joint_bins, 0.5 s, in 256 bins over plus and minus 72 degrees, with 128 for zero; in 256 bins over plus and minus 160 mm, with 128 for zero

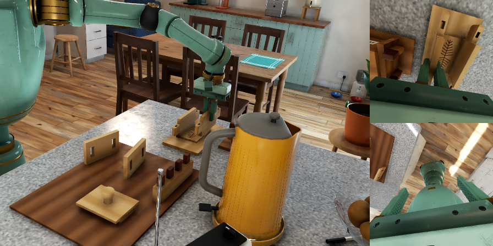R joints 136 19 -91 94 -92 123 -145, 345 -44 448, 0 0 -100, 0 -100 0, 110. L joints 107 100 -117 68 120 -91 -45, 239 726 91, 0 0 -100, -64 -77 0, 11. Torso joints 425. Base. Camera 1275 375 568, -88 23 -42, 22 97 8

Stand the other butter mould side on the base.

128 128 128 128 128 128 128 255 125 125 121 126 129 138 123 1 128 128 128 128
